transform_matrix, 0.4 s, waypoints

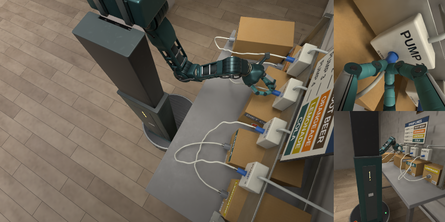R 156 -507 255, 0 -88 -48, -87 -24 43, 1, tips 0 -12 150, 1 1 146, -10 6 149. Base. Camera -337 -364 1028, 24 26 -94, 50 -86 -11
matrix: 0.495 -0.869 -0.001 0.156 -0.418 -0.237 -0.877 -0.507 0.762 0.435 -0.480 0.255; gripper: 0.001; thumb: 0.000 -0.012 0.150; index: 0.001 0.001 0.146; middle: -0.010 0.006 0.149
base: 0.000 0.000 0.000

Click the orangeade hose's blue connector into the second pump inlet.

matrix: 0.496 -0.868 0.001 0.155 -0.410 -0.235 -0.881 -0.514 0.766 0.437 -0.472 0.261; gripper: 0.002; thumb: 0.000 -0.011 0.150; index: 0.006 0.004 0.150; middle: -0.007 0.004 0.149
